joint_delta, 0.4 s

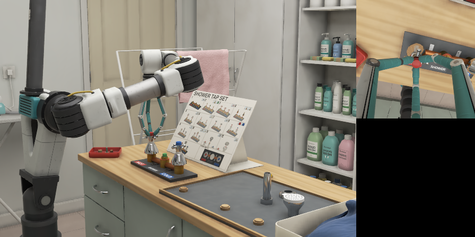R joints 114 20 -93 91 -73 93 0, 493 36 1011, 0 0 -100, -34 -94 0, 14, tips 0 -11 198, 11 7 198, -13 8 199. Torso joints 274. Base. Camera -575 -1607 1430, 58 79 -18, 81 -59 -1

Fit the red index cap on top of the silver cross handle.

R502501502500502502500486t499513496i476492491m525487489 B500500500
